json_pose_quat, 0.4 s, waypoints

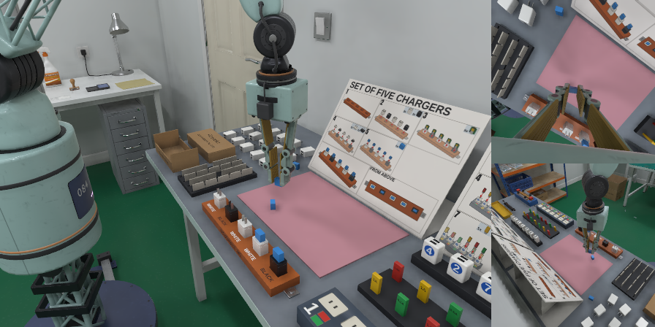R 682 -107 99, 2 2 -100, 77 -64 0, 21. Base. Camera 573 -895 536, 3 89 -45, 100 -6 -5
{"arm": {"position": [0.682, -0.107, 0.099], "rotation": [0.004, -0.905, -0.426, -0.011], "gripper": 0.021}, "base": [0.000, 0.000, 0.000]}

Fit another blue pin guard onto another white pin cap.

{"arm": {"position": [0.618, -0.190, 0.108], "rotation": [0.001, -0.958, -0.285, 0.000], "gripper": 0.000}}
